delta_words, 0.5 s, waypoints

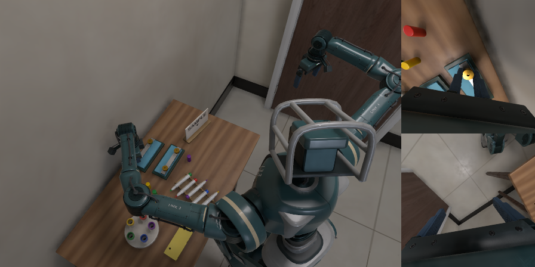R 450 914 894, 0 100 0, -81 0 -58, 110. L -300 1107 613, 0 100 0, -33 0 94, 24. Base. Camera 1158, -1 83 55, 100 2 0

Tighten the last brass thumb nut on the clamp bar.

R right 0 L down 1 ccw 24 open 10
